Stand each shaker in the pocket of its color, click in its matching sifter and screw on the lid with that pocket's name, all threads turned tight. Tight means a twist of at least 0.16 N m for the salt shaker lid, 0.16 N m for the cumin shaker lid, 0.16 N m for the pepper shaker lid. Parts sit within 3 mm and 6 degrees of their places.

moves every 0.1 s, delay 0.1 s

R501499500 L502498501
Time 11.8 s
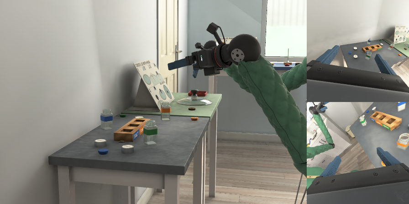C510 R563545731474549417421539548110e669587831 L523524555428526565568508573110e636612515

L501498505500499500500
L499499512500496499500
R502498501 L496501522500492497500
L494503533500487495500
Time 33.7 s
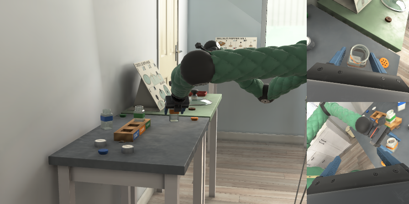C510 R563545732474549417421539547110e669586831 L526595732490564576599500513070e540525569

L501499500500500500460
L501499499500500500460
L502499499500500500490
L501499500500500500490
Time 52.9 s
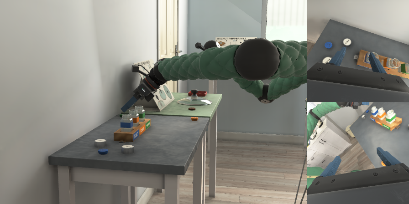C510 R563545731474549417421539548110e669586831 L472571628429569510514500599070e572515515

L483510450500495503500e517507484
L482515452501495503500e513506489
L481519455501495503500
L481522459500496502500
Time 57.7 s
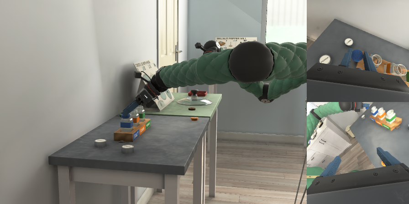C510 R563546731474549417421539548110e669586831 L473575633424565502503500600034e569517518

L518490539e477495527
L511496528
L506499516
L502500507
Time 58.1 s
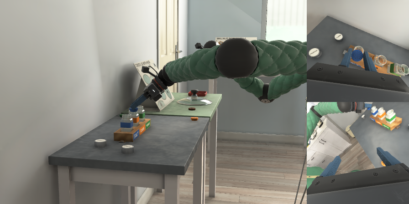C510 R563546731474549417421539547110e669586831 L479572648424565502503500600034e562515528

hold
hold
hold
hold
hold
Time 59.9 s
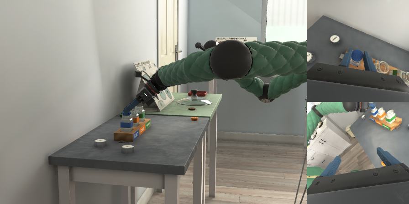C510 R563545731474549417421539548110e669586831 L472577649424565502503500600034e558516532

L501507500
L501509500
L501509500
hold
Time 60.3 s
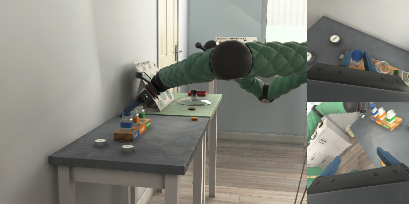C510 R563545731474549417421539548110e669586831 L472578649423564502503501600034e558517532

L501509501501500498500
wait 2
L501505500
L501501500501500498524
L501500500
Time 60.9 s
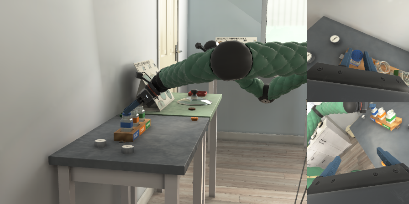C510 R563546731474549417421539548110e669586831 L472578649423564502503501600034e558517532

hold
L502496500500500499500
hold
hold
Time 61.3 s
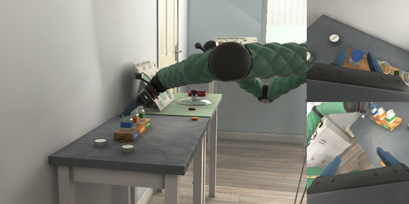C510 R563546731474549417421539548110e669586831 L471579649424565502503500600058e558517532

hold
hold
hold
L501490503500501500500
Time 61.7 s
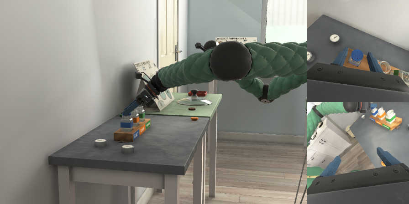C510 R563545731474549417421539548110e669586831 L472579649424565502503500600058e558517532

L501481508500503501500
L500475522500506501500e491492513
L498475537501508501500e485491522
L497480548501510501500e480491532
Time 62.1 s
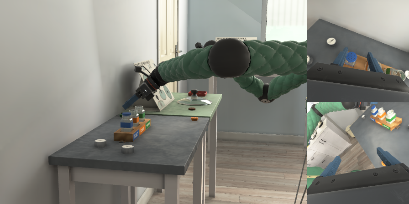C510 R563545731474549417421539548110e669586831 L471571655424565507509500600058e557515533

L496488553500510502500e478495536
L496493555500510502500e477499540
L497496555501510502500e478500541
L498500554501510501500
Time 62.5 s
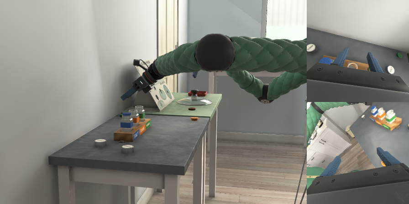C510 R563545732474549417421539547110e669586831 L469567678424563518523500597058e550512546

L497502555501511501500
L497504554501510502500e482505542
L497505554501510502500e483504544
L497506554501510502500e484507545
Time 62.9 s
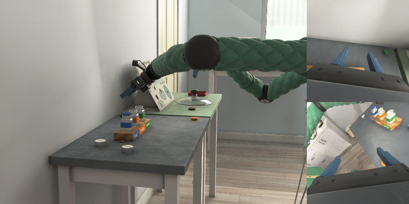C510 R563545731474549417421539548110e669586831 L467569701427561530538499593058e542512562

L497507552501510502500e486510544
L497509551501510502500e488510543
L496511552501511502500e489512545
L496511551501510502500e490512547
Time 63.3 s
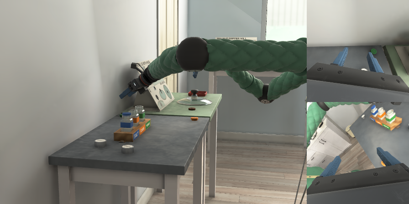C510 R563546732474549417421539548110e669586831 L466573724431559542551499586058e537515579

L496514550501510501500
L496517549501510501500
L496518546501509501500e495516546
L496517533
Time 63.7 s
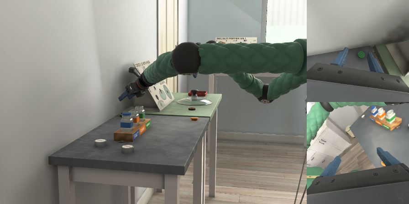C510 R563545732474549417421539547110e669586831 L464581746437558552563500577058e534519597

L497514521500501501500
L498510509
L499504502
L500500499
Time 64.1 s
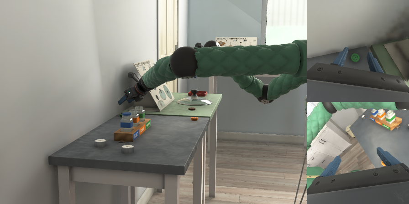C510 R563545732474549417421539547110e669586831 L462586755438557553565500576058e533523607

L501499499
hold
hold
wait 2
L501499497
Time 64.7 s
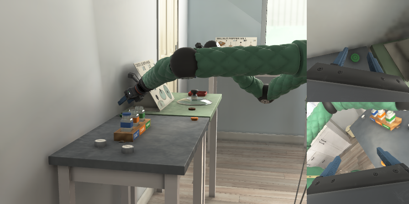C510 R563545732474549417421539547110e669586831 L462587755438557553565500576058e533524608

L500499497
hold
L501498499
hold
hold
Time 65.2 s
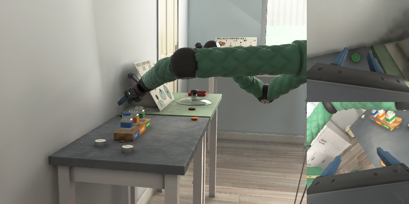C510 R563545732474549417421539547110e669586831 L462587754438557553565500576058e533524607

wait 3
L500506500
L499515502
L497523503e500518517
L495527504e501518518
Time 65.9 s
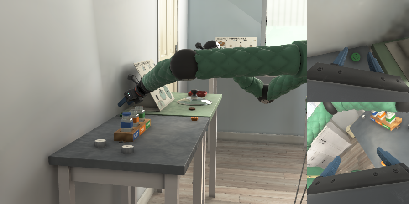C510 R563545732474549417421539547110e669586831 L462590755438557553565500576058e533526608

L497523503e501518516
L498516502e501515514
L500509500
L500503500
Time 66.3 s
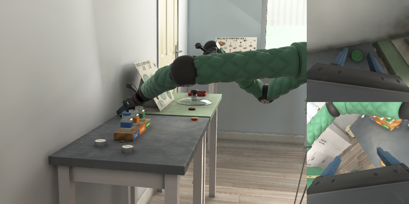C510 R563546732474549417421539547110e669586831 L460600757438557553565500576058e533532612

hold
hold
L500498498500500500460
L500498498500500500460
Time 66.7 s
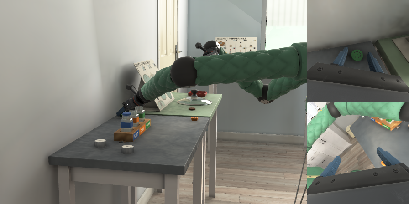C510 R563545732474549417421539547110e669586831 L460601757438557553565500576058e533532612

L501498499500500500460
L501498499500500500490
L501498499500500500490
L501499499500500500490
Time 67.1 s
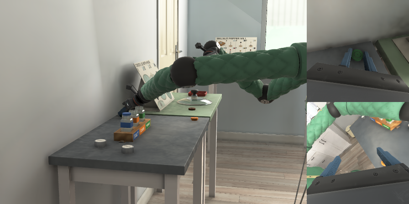C510 R563545732474549417421539547110e669586831 L460601757438557553565500576034e533532612

L501499499
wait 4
L502490496
L505481490
L511471478e500486479
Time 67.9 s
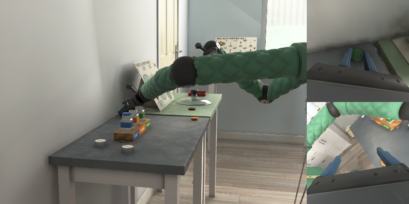C510 R563546732474548417421539547110e669586831 L460599756438557553565500576034e533532612

L517468467e501482467
L520467459e502484461
L522471455e505486455
L522476455e506487456
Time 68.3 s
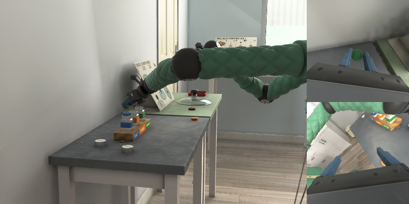C510 R563546732474549417421539547110e669586831 L467586742438557553565500576034e534524596

L522476454e509488455
Re498503498 L524480452e511492454
L523479452e513490455
L523482451e515492455
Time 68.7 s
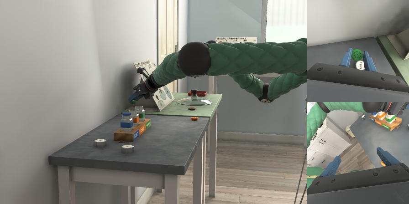C510 R563545732474549417421539548110e669586831 L476577722438557553565500576034e538518575

L523483450e518493453
L523486451e520495454
L522491452e521499456
L517497460500500500500e518502465
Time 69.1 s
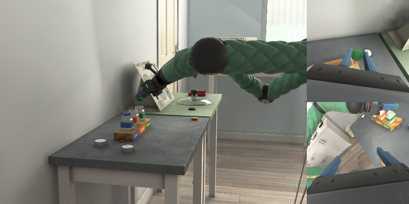C510 R563546731474549417421539548110e669586831 L486571701438557553565500576034e546515553

L511504472e512505478
L505508486e504505493
L501504496e499504502
L500501501e497501504
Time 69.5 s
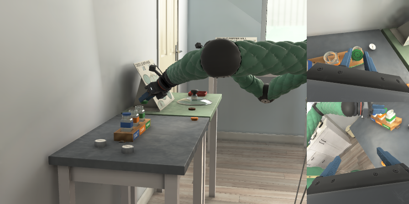C510 R563545731474549417421539548110e669586831 L489572690438557554565500576034e553516541

Le497503505
hold
hold
hold
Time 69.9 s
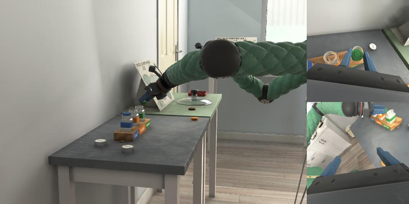C510 R563546731474549417421539548110e669586831 L489573690438557553565500576034e553516540

hold
L502499502
L502499503
hold
L501498501
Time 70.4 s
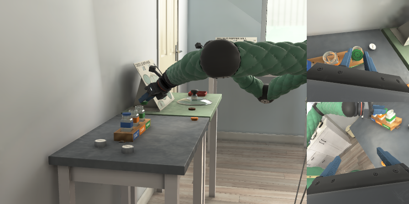C510 R563545731474549417421539548110e669586831 L489573691438557553565500576034e552516541

hold
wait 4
L497498504
L492498508
L490499510
